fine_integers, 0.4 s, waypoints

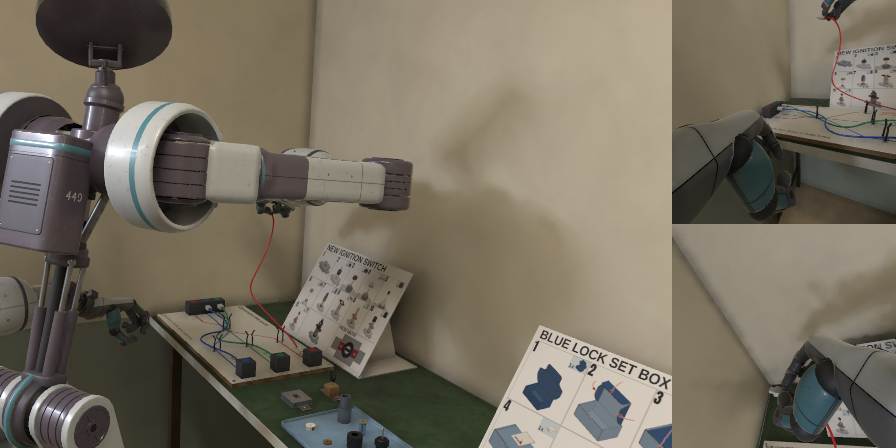R 784 28 1153, 44 60 -67, 75 -65 -9, 1, tips 25 42 134, 27 71 136, 9 56 78. L 467 249 810, 27 -50 -82, -96 -10 -26, 10, tips 24 -37 134, 26 -79 136, 9 -54 93. Base. Camera -975 -980 1481, 90 41 -17, 42 -91 6
78420,2838,115260,-23341,-10120,-9877,88,2505,4228,13380,2744,7079,13615,869,5634,7811,46720,24866,81047,20361,-19796,8471,967,2414,-3675,13365,2634,-7937,13553,857,-5427,9314,0,0,0

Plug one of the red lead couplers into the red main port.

79705,8862,110034,-22964,-11048,-10220,0,2506,5028,13080,2877,6282,13142,871,5636,7803,46679,24850,81041,20357,-19796,8478,972,2350,-3682,13325,2584,-7913,13541,854,-5431,9280,1,5,4
